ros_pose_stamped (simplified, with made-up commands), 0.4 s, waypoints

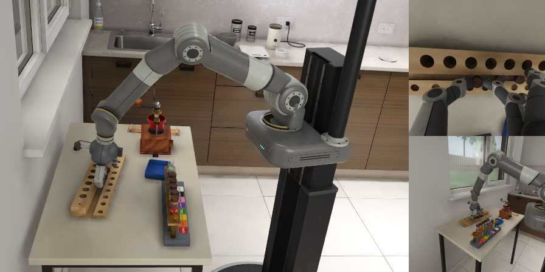R 650 -187 52, 6 -13 -99, -34 -93 10, 19, tips 0 -22 176, 30 105 171, 0 21 178, -30 105 171. Base. Camera 887 1380 1059, -33 -83 -45, -94 33 9
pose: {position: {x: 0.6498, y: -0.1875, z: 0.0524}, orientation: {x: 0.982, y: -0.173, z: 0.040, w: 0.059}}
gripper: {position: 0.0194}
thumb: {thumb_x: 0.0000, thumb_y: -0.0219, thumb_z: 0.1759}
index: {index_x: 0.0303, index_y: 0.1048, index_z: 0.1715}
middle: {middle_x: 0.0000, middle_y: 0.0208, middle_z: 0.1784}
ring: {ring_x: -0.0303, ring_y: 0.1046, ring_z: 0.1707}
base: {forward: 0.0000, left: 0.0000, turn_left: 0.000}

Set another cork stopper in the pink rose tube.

pose: {position: {x: 0.6116, y: -0.1653, z: 0.1120}, orientation: {x: 0.997, y: -0.020, z: 0.047, w: 0.055}}
gripper: {position: 0.0046}
thumb: {thumb_x: 0.0000, thumb_y: -0.0154, thumb_z: 0.1740}
index: {index_x: 0.0303, index_y: 0.0978, index_z: 0.1754}
middle: {middle_x: 0.0000, middle_y: 0.0105, middle_z: 0.1753}
ring: {ring_x: -0.0303, ring_y: 0.0949, ring_z: 0.1759}
base: {forward: 0.0001, left: 0.0000, turn_left: 0.000}
